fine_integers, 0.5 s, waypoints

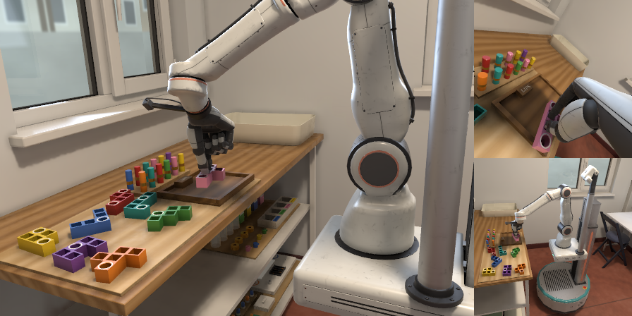R 523 -74 97, 0 -3 -100, 23 -97 3, 0, tips 21 54 176, 23 77 178, 9 64 89, -14 61 79, -31 59 72. Base. Camera -63 840 426, 46 -85 -27, -89 -46 -5
52306,-7410,9698,30866,3601,12,0,2110,5411,17622,2310,7702,17799,904,6421,8923,-1396,6127,7945,-3110,5910,7236,0,0,0

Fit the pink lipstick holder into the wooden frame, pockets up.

52678,-13249,7659,30840,-586,-53,0,2197,6538,17252,2496,6523,17379,895,6419,8943,-1414,6164,7907,-3053,5908,7242,-7,6,0
